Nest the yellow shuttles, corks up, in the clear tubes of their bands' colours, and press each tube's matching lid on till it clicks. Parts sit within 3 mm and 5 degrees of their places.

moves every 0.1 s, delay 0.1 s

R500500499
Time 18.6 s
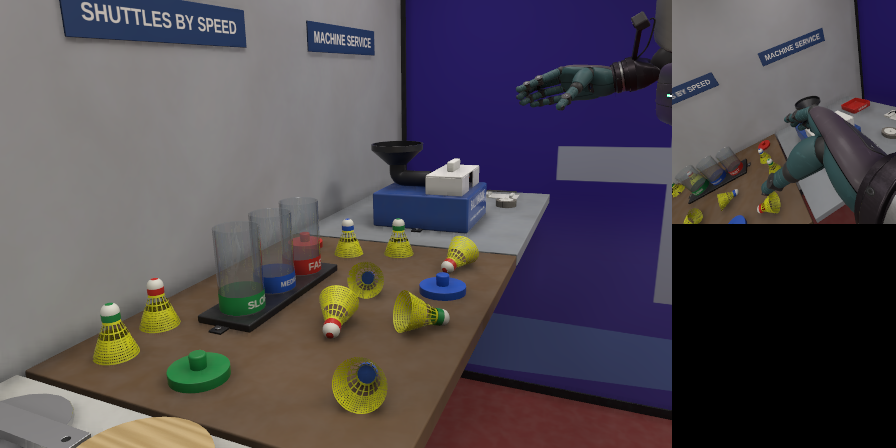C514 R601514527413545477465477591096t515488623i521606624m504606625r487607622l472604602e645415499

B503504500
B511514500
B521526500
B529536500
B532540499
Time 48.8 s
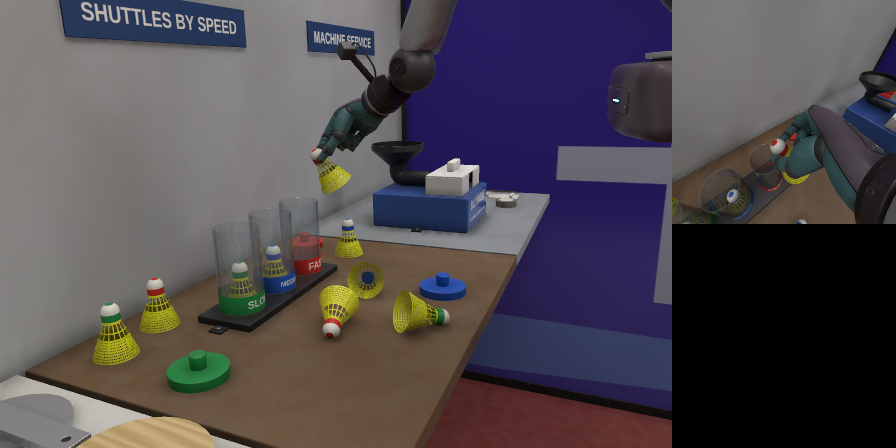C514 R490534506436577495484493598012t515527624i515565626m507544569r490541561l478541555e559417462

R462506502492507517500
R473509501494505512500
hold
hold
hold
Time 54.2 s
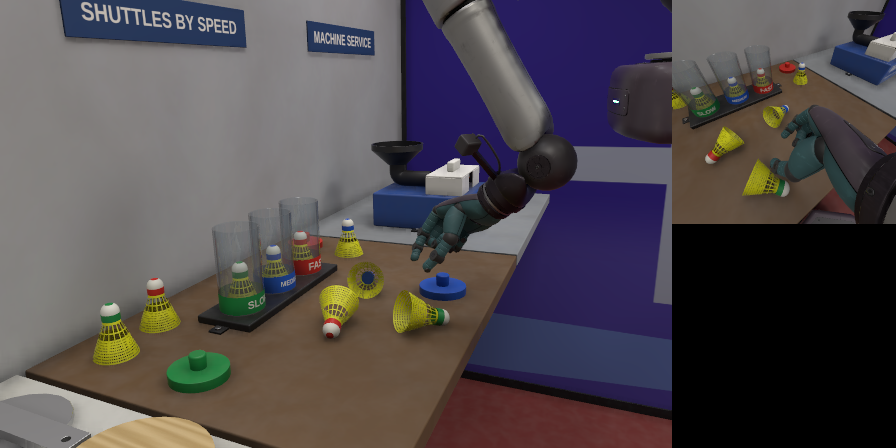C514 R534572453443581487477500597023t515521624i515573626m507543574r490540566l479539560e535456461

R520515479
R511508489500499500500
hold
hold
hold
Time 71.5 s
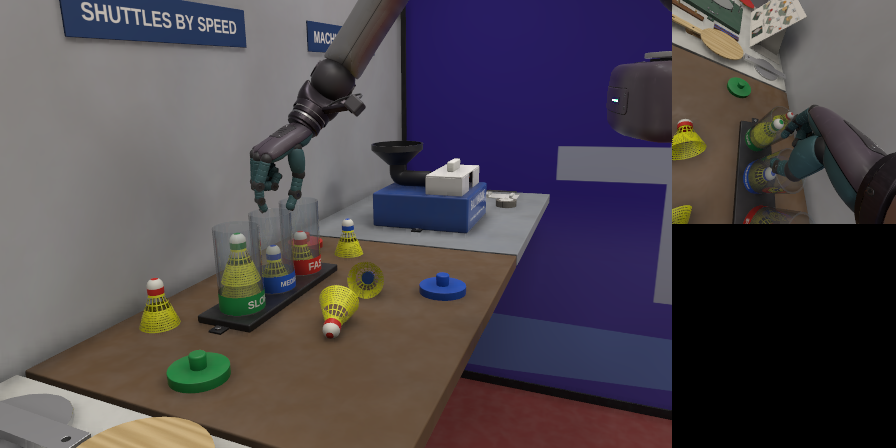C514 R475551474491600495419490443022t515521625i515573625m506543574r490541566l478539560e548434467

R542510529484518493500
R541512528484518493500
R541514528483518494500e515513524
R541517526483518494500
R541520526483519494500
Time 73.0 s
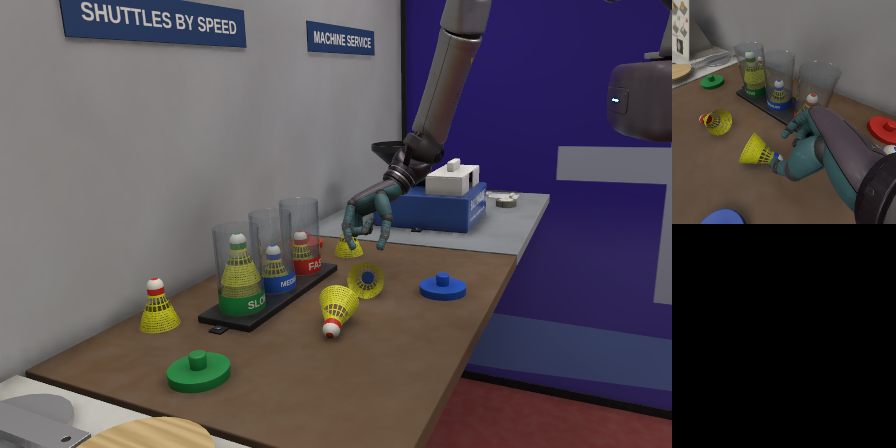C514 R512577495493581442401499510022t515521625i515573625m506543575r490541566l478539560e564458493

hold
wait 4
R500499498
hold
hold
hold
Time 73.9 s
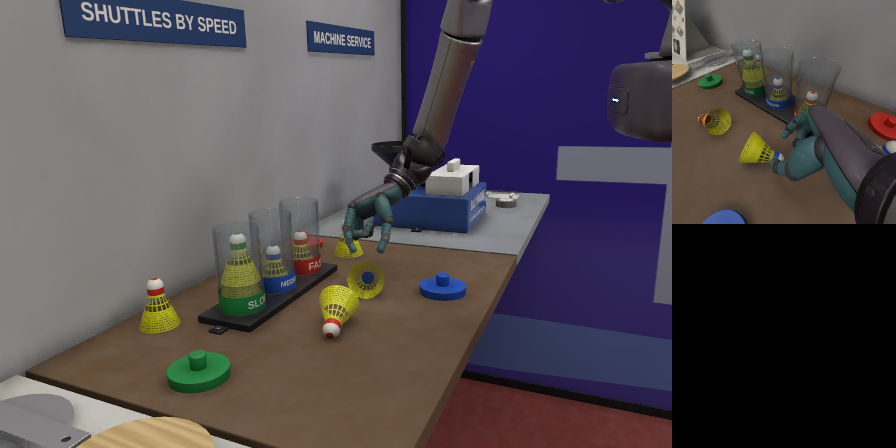C514 R512577495493581442401500512022t515521625i515573625m506543575r490541566l478539560e563458493

hold
R501512496e496512500
R500525493e495523501
R500535491e496531502
R500536492t500506500i500496500e496534502
R500528493
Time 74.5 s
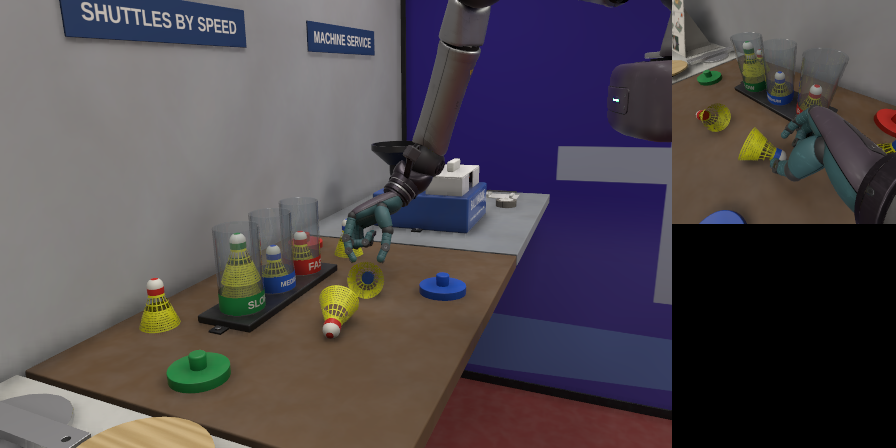C514 R511583494493581442401500511022t515521625i515573625m506543575r490541566l478539560e562463493

R501518495t500506500i500496500
Rt500505500i500496500
Rt500505500i500496500
Rt500502500i500498500
Rt500503499i500496499m500500499r500500499l501500499
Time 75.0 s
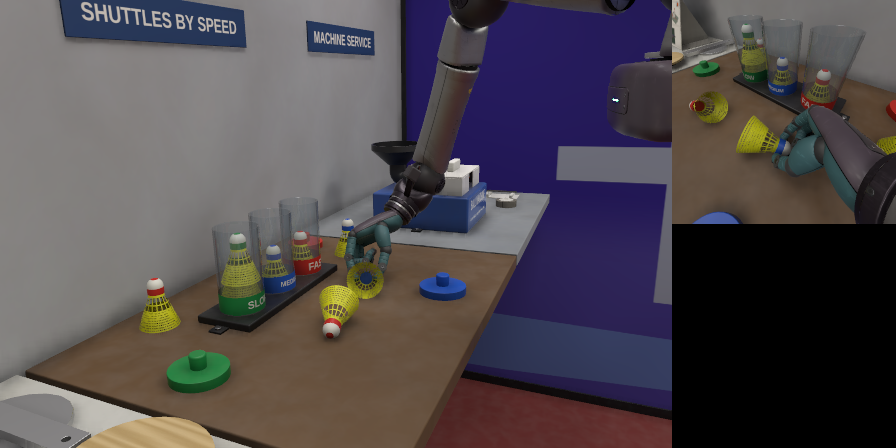C514 R511591492493581442401500512012t515529625i515568626m507543575r490541566l478539560e562470494

Rm500500497r500500497l501500497
Rt500505499i500495499
R500498499m500500497r500500497l500500498
R500490499503501499500m500500497r500500497l500501498
R499480499506502497500
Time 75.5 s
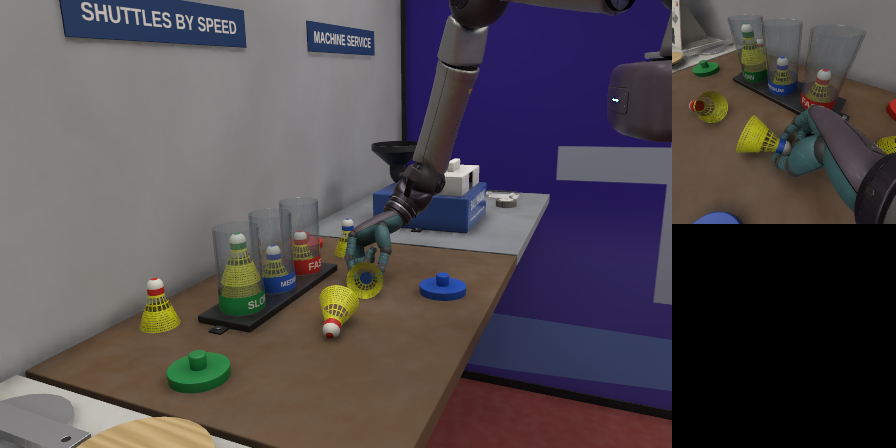C514 R511591492493581442401500512011t515529625i515567625m507543571r491540563l479539557e562470494

R496469498511504494500
R493462496516506492500
R491458495519508490500
R490457494521509489500
R489457494521509488500e489437462
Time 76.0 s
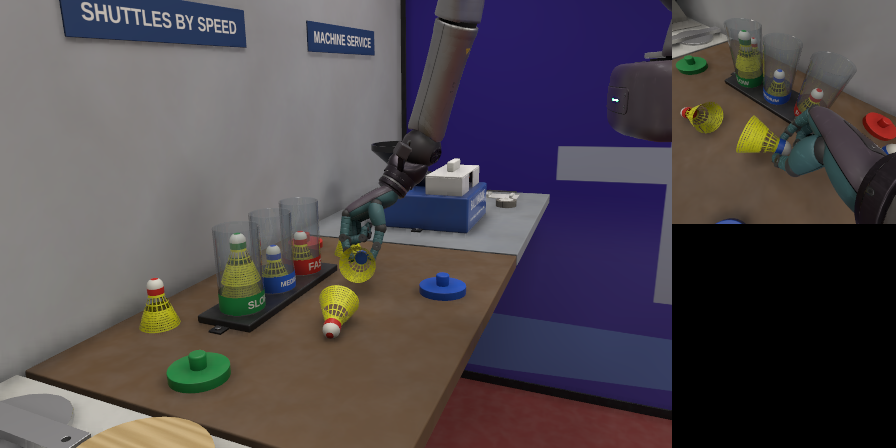C514 R509579492497590457402506520011t515529625i515567625m507543569r491540561l479540555e560453489

R489458494522509487500e488442457
R487459493522509487500e487448453
R486460493522509488500e484454447
R485460493521509488500e478460437
R485461493521510488500e474466428
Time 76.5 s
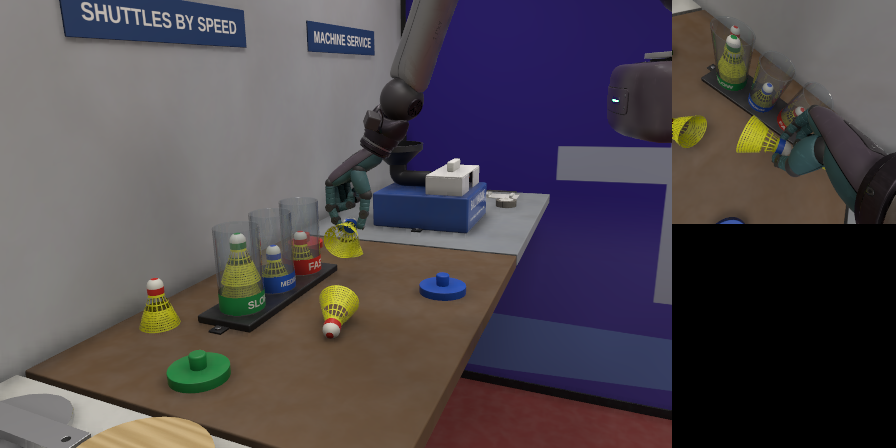C514 R504563491508599485407513535011t515529625i515567625m507543569r491540561l479540555e556430473

R483461493522510488500e474472425
R481462493522510488500
R479462493522509488500
R478463494522509488500
R477464494522509488500
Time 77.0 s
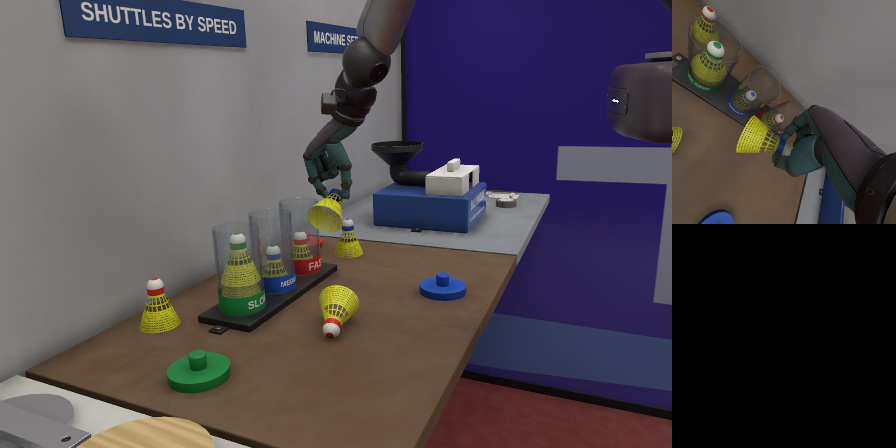C514 R497549489524596512415515550011t515529625i515567625m507543569r491540561l479540555e547419446

R475466494522510488500
R473468494522510488500
R471471494522510488500
R468475494522509488500e476527471
R465481493522509488500
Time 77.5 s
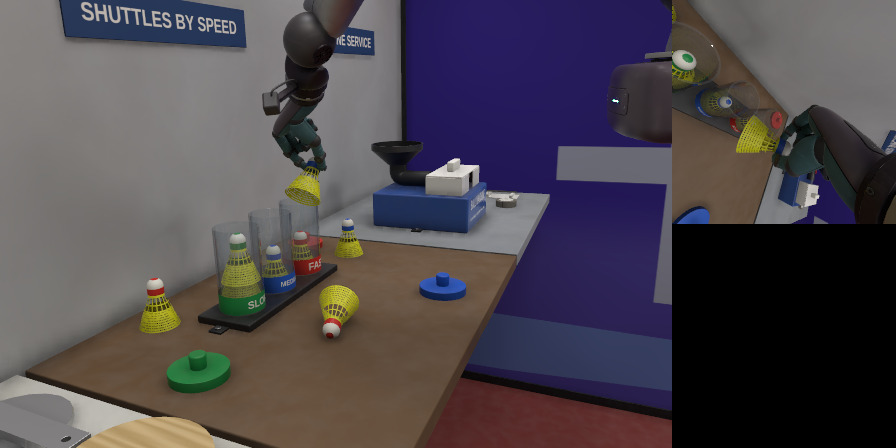C514 R487536488542584534425511565011t515529625i515567625m507543569r491540561l479540555e543420432

R463491493522509488500
R463501493522509488500t499505499i501495499m500501499r499501499
R468510494518508490500
R476514495514506493500
R486511497509504496500
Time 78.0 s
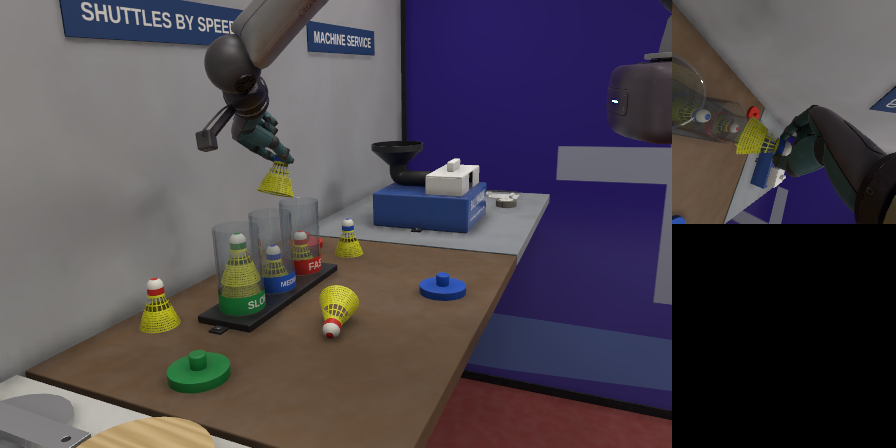C514 R474534486558565549434502575012t514529625i515567625m507544568r490541560l479540555e531439423

hold
hold
hold
R501500501
hold
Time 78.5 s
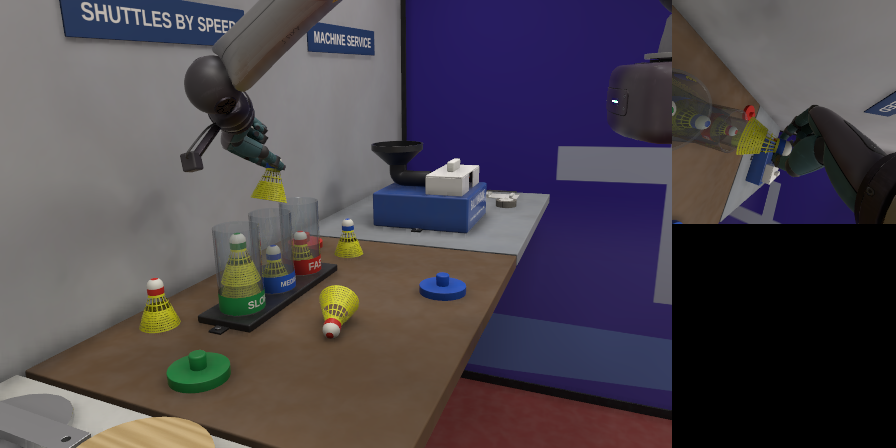C514 R471536485561560551436499577012t514529625i515567625m507544568r490541560l479540555e527448422

R502501501
R503505501501501502500
R504511501502501503500
R504516501502501503500
R503518502t501505499
R502519502
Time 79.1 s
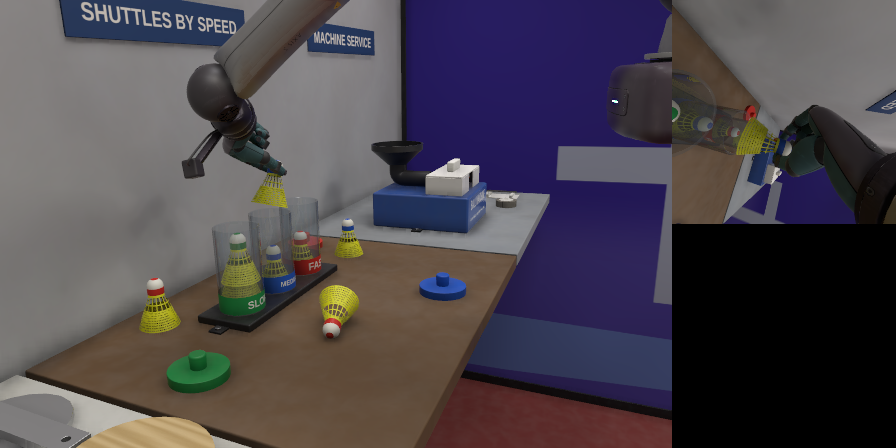C514 R471539486560561552437497577012t514529625i515567625m507544568r490541560l479540555e527450421

R502520502
R502520500e496517499
R500519499499500501500e496517499
R497517496498500503500
R494515495495500506500
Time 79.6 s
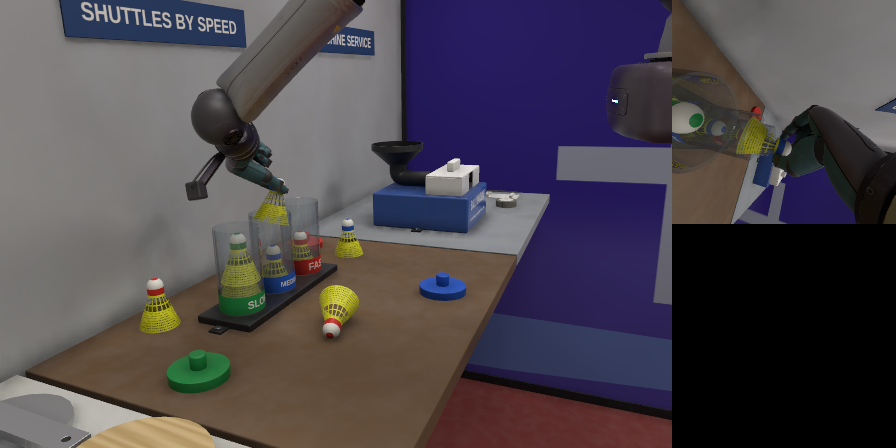C514 R472547486560561552437496578012t515529625i515567625m507544568r490541560l479540555e525456421

R493514494493500509500
R494514494491500511500
R496512496491500511500
R499511498492500510500t501504499i500496499
R500508500t500501500i500499500
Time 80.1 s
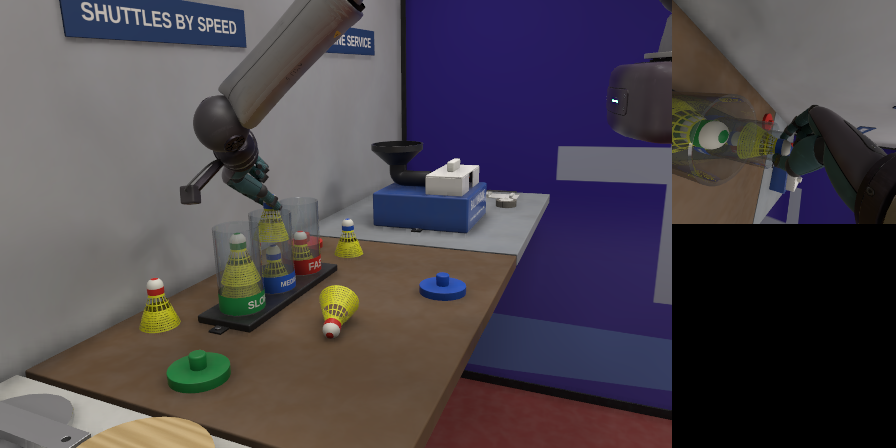C514 R469553483553571546437496578012t515529625i515567625m507544568r490541560l479540555e525456423

R501506500t500499500i500501500
Rt500497500i500503500
Ri500503500
Rt500497500i500502500
Ri500499500m500500503r500500502l500500502
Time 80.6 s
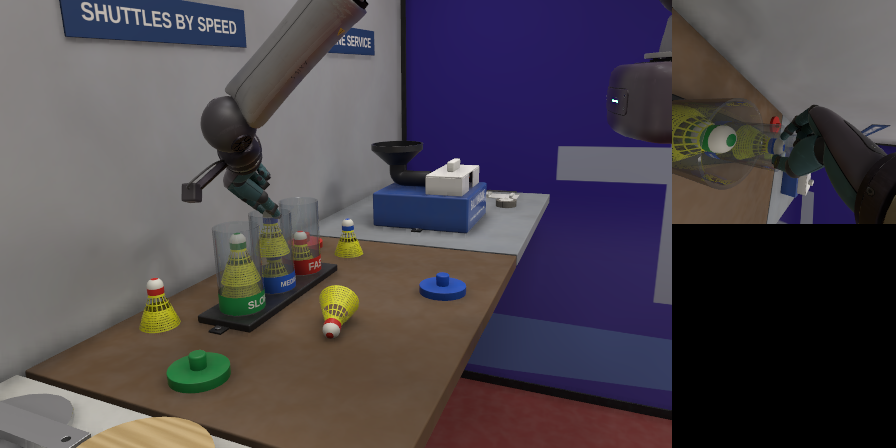C514 R468556483549576543438496578016t515526625i515570625m507544568r490541560l479540555e526455424

Rm500499504l500499503
Rm500500502r500500503
Rm499500502l501499502
Rm499500502r500500502
R502499501r500500502
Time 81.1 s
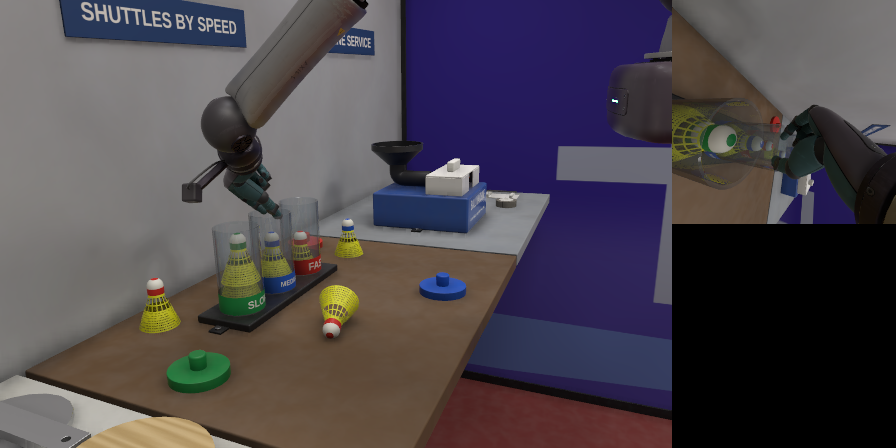C514 R468556483549576543438496578017t514525625i515569626m506544571r490541564l478539558e526455424

Rm500500502l500500501
Rr500499501
Rr500499501
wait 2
R503488503
R506477508499500501500
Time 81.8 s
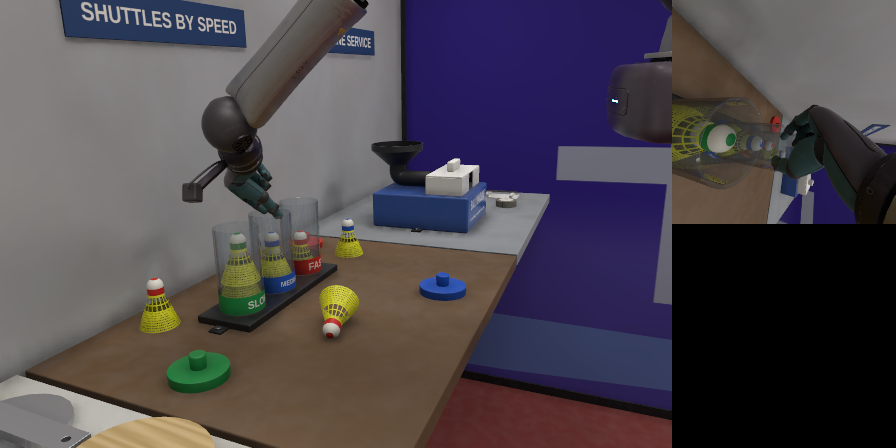C514 R468556483549576543438496578017t514525625i515569626m506543574r490540566l479539560e526455424

R514470523498502503500e509470509
R525471539496503505500t501496500i500504500e512465518
R533479553494504506500e514467526
R538487560494504507500e514472532
R540497563493505508500e513480536
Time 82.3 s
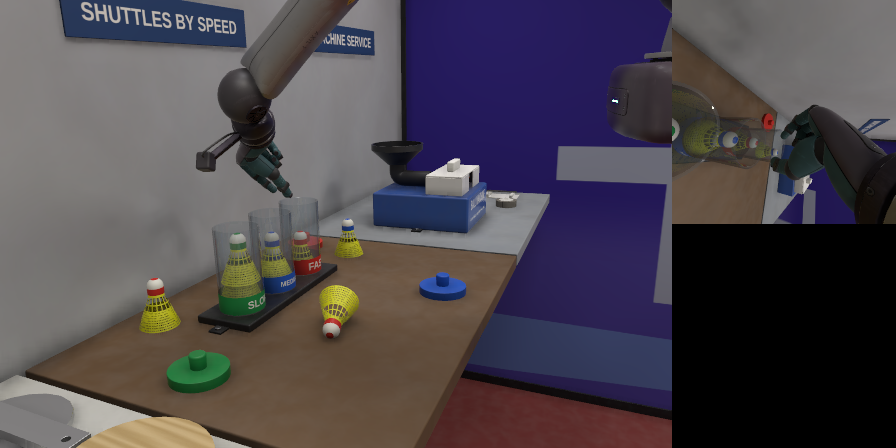C514 R474547493547579539440496580021t515522625i515572626m506544574r490540566l479539560e529444428

R540505563494505508500e512488538
R540513562493505508500e510497539
R539519561494504508500
R538526559494504508500
R537532557494504508500
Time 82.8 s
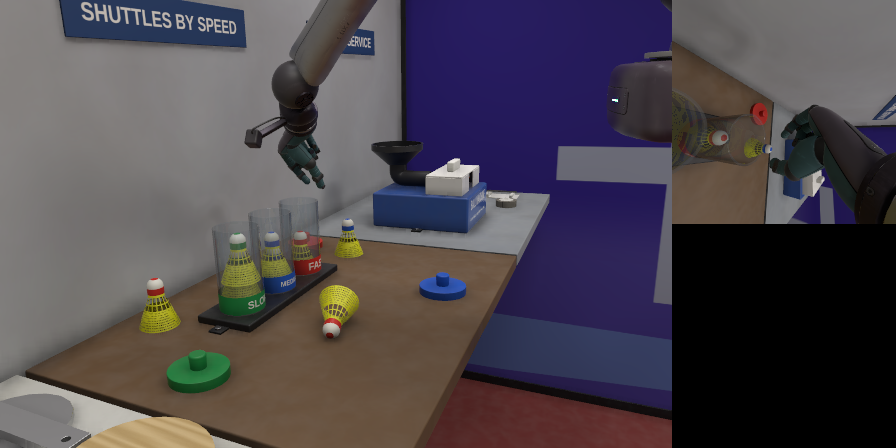C514 R488549517540587529445498584023t515521625i515573626m506544574r490540566l479539560e533439442

R535538554494505508500
R532541549494505508500e508530543
R527539540495504506500e507531536
R520533531496502505500e506528529
R513522519
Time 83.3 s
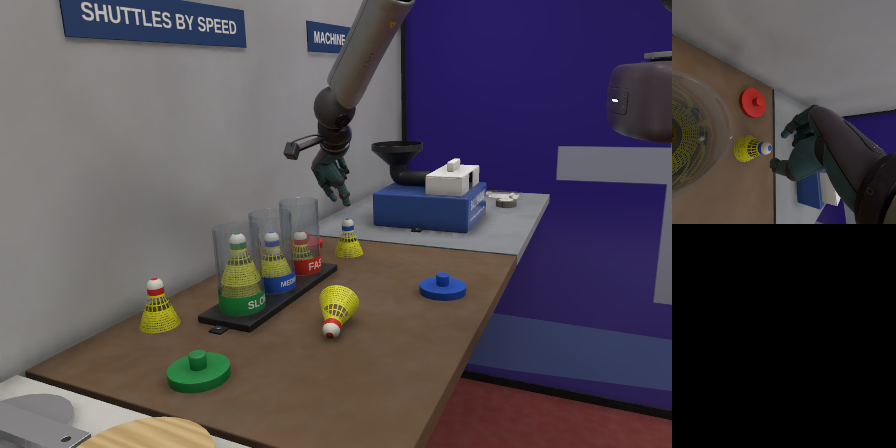C514 R500564537533592519451500587023t515521625i515573626m506544574r490540566l479539560e537448459

hold
hold
hold
hold
hold
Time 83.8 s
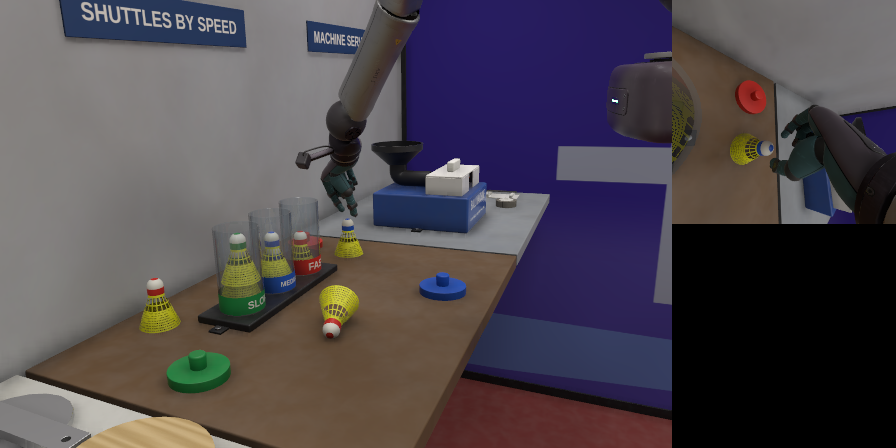C514 R503570542531594517451500587023t515521625i515573626m506544574r490540566l479539560e538453464

hold
R500499499
R500499498
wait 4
R500508500500501501500
R500516499
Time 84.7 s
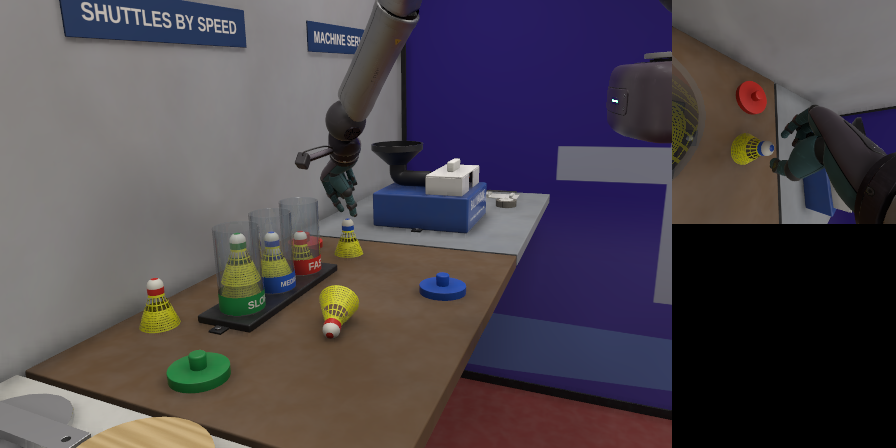C514 R503570541531594517451500587023t515521625i515573626m506544574r490540566l479539560e537453463

R501523499
R501523499t500507500i500495500
R501517499
R501511499t500507500i500495500
R501506499t500506500i500494500
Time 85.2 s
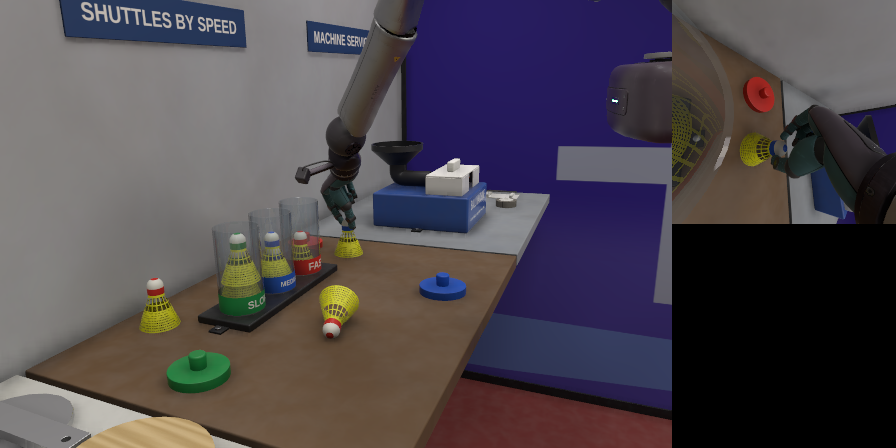C514 R503577541530594516452500588015t515526625i516569626m506544574r490540566l479539560e536459464

Rt500505500i500494500
Rt500501499i500498499
Rt500505498i500495498m500500498r500500499l500500499
Rm500500497r500500497l501500498
Rm500500497l501500497
R501497500t501505499m500500497r500500497
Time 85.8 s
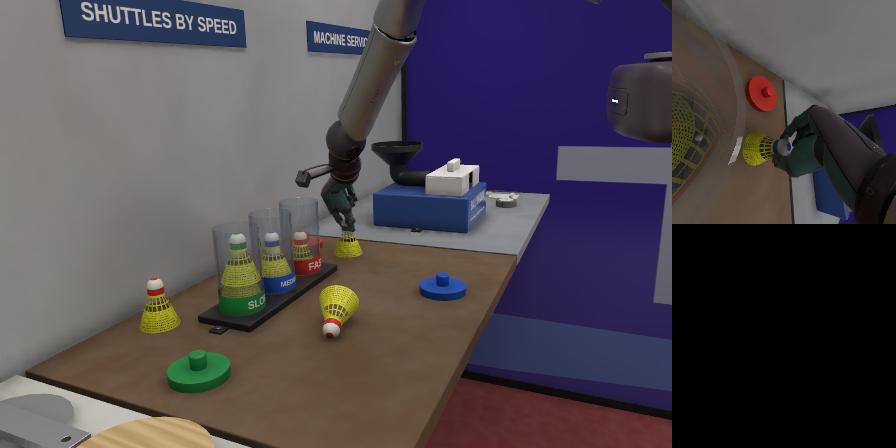C514 R503579541530594516452500588011t515529624i515566625m506544573r490540565l479539559e536460464

R501487499
R500473498499498501500m500500498r500501498l500501498e504476497
R498456495498496503500
R497443491496494504500
R493435484496492505500
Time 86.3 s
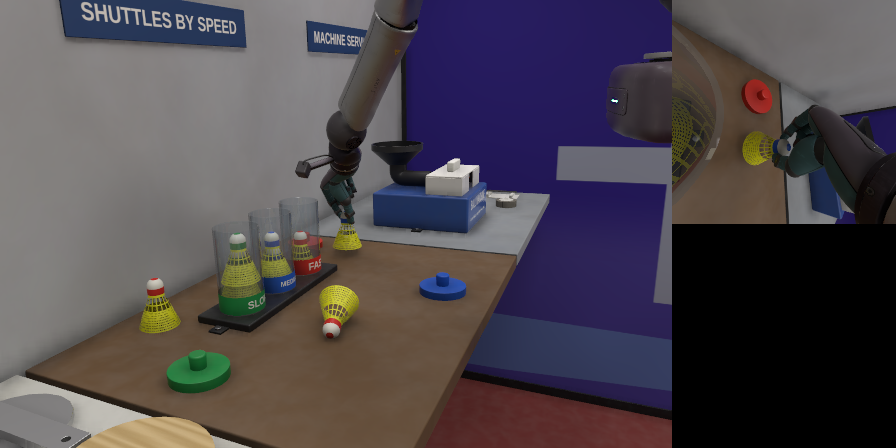C514 R502572541529594516450500587011t515529624i515566625m506544569r490541561l479540555e537455463

R490433478495491506500
R484436470495491506500e528441493
R481440465495491506500
R476446458495491506500
R474452453495491506500
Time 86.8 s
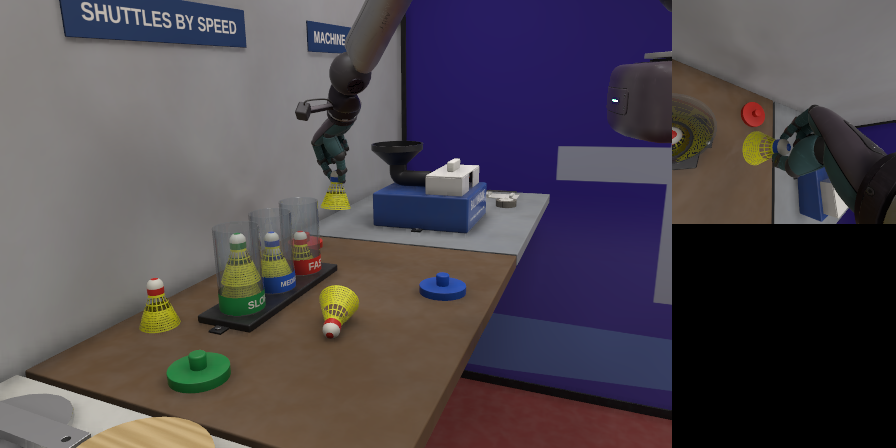C514 R497548532520597513441501581011t515529624i515566625m506544569r490541561l479540555e546431461

R471460448495491506500
R468467444495491506500e513474483
R466475441495491506500e506481481
R465483439495491506500e500488480
R465493439495491506500e494495479
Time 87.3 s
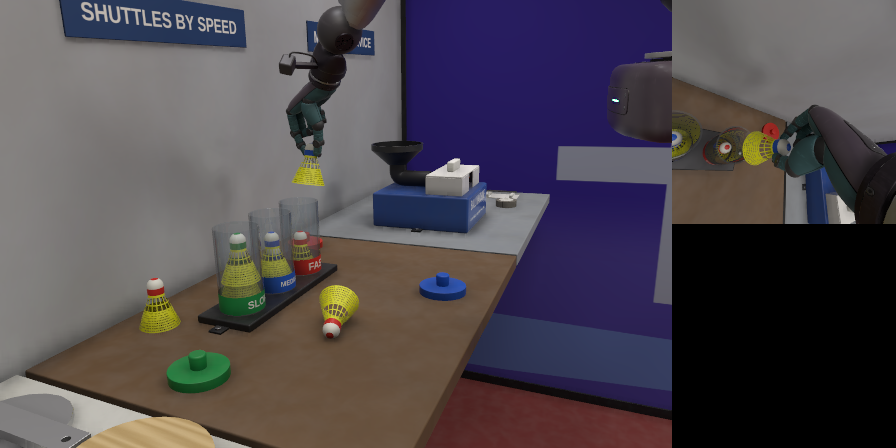C514 R485533512511599509432501573011t515529624i515566625m506544569r490541561l479540555e553418455

R467503441495492505500e489501479
R472511450496493504500
R479515462497495503500
R487512477
R494507488
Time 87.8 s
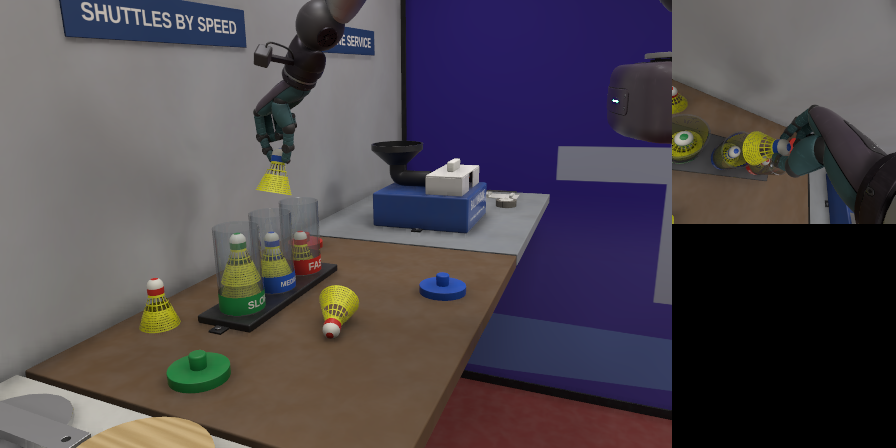C514 R473533490504600504424500565011t515529624i515566625m506544569r490541561l479540555e549418447

R499502496499499501500t499505499m500500499
hold
hold
hold
hold
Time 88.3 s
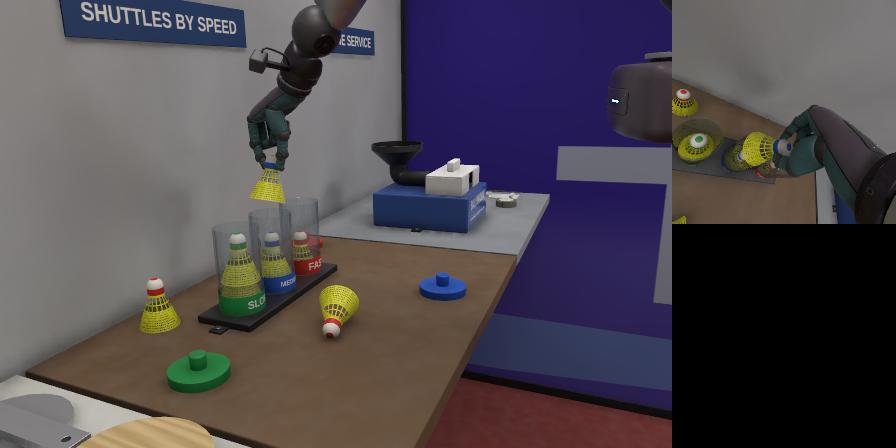C514 R471535487503600503423500564011t514529624i515566625m506544568r490541561l479540555e548419446

hold
R502500501
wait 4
R503505500500500501500
R504511499
R505517499
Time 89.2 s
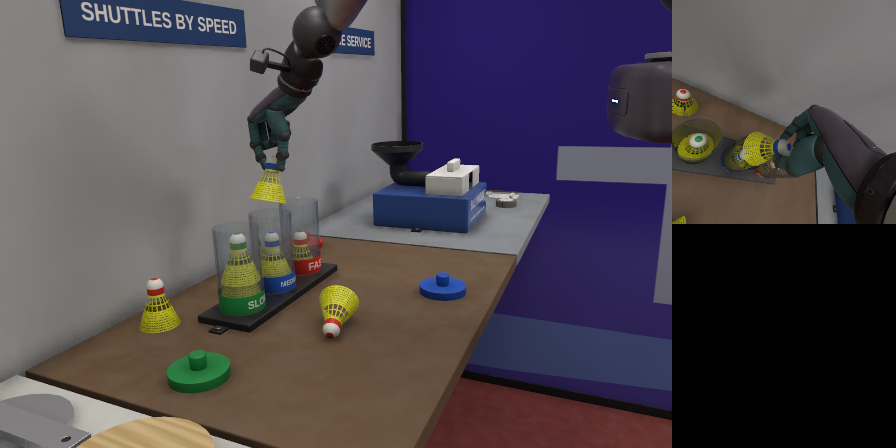C514 R471536488502600503423500564011t514529624i515566625m506544568r490541561l479540555e548419446

R503519499500500501500
R503520501
R502520501t502505499
R499522498503500498500
R496524494506500495500
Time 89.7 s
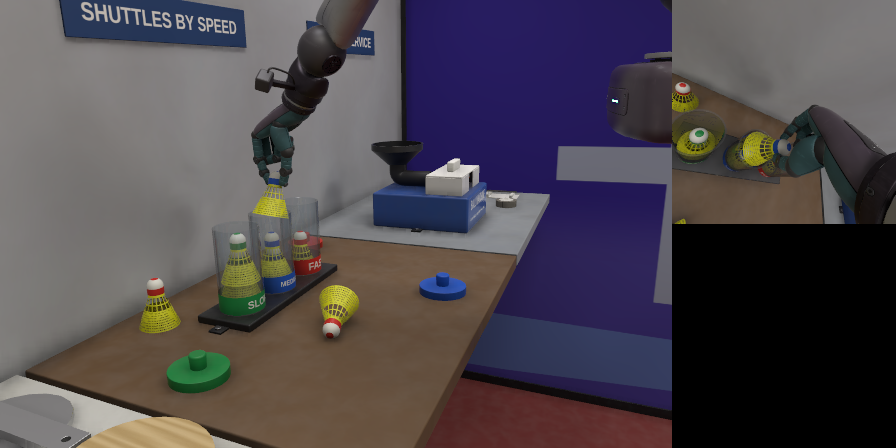C514 R472543487502600502423500564011t514529624i515566625m506544568r490541561l479540555e543423441

R491526488509500492500e475529469
R490527486512500491500e475532466
R491523488511500491500e479529470
R495519492510500493500t500504499i501497499e484525478
R498513497506500495500t500501500i500499500e489518487
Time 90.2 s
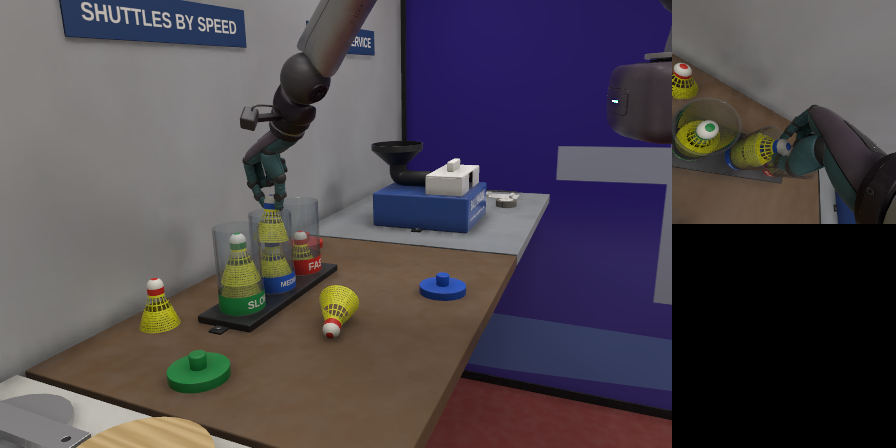C514 R469553484511598514423500564011t515529624i515566625m506544568r490541561l479540555e534433431

R500509499t500499500i500501500e494511494
Rt500497500i500503500e496507498
R501502500
hold
Rt500498500i500499500m500500502r500500502l500500502
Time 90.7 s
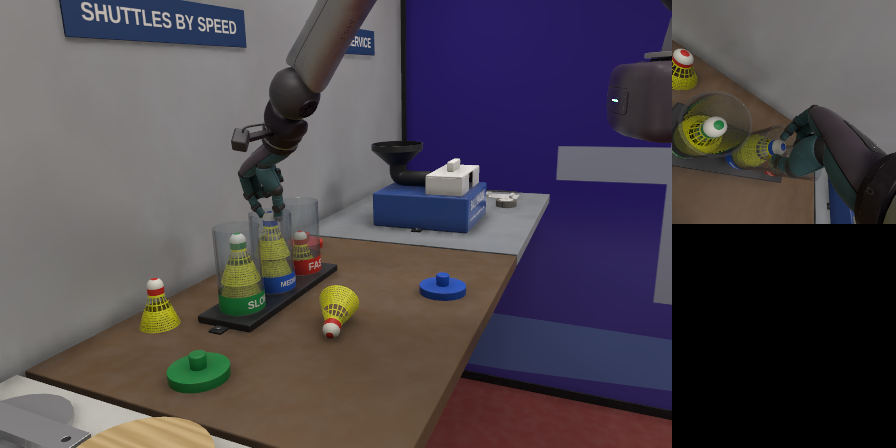C514 R469557484515597519423500564015t515527624i515569625m506544568r490541561l479540555e531438427

Ri500499500l500499502
Rm500501503r500499503l500499503
Rm500500502r500500502l500500502
R502495500m500500502r500500502
R503485498m500500502r500500502l501500501
